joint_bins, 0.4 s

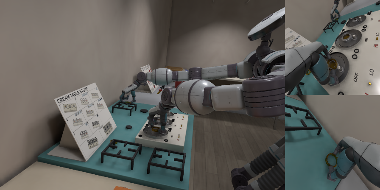R joints 99 33 -71 37 96 -49 -37, 1006 -376 7, 3 1 -100, 86 50 3, 32, tips 23 22 140, 23 95 142, 9 54 90. L joints 115 70 -104 119 70 -38 16, 646 247 66, 1 -2 -100, -76 64 -2, 28, tips 24 -25 134, 25 -92 136, 9 -55 79. Torso joints 423. Base. Camera 480 1355 532, 22 -95 -24, -97 -24 8

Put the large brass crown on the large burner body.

132 138 123 150 123 125 144 35 129 130 126 129 126 126 128 128 125 132 131 133 132 128 121 135 63 129 127 127 128 129 128 128 128 139 128 128 128 128
